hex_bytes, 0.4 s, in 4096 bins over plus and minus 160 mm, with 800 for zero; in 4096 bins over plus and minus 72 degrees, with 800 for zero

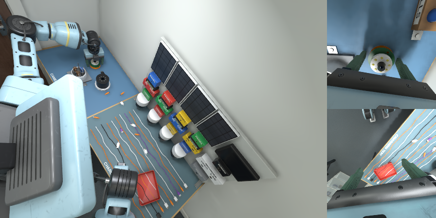R 45 690 14, 0 100 0, -2 0 100, 110. L -186 924 766, 0 100 1, 88 -1 47, 84. Base. Camera 940, 28 84 45, 95 -32 0

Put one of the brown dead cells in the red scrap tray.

80080080080080080000080880E44D8008008003CF800800800
